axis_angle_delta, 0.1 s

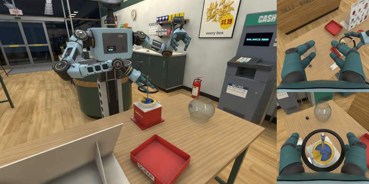R 494 35 249, 40 69 -60, 87 -50 0, 112, tips 19 -68 130, 19 68 130, -19 70 129, -19 -69 130. L 513 261 461, 60 -42 -68, -57 -82 0, 40, tips 19 28 131, 19 -28 131, -19 -28 131, -19 28 131. Base. Camera 1100 -418 519, -78 49 -38, 53 85 -1

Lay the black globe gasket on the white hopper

right position: 0.0 -0.1 -4.9; rotation: -0.28 -0.55 -0.79 0.1; thumb: 0.0 -0.1 0.0; index: 0.0 0.1 0.0; middle: 0.0 -1.4 0.5; ring: 0.0 1.3 0.4
left position: 0.0 0.0 0.0; gripper: 4.0; index: 0.0 0.0 0.0; middle: 0.0 0.0 0.0; ring: 0.0 0.0 0.0
base: 0.0 0.0 0.0
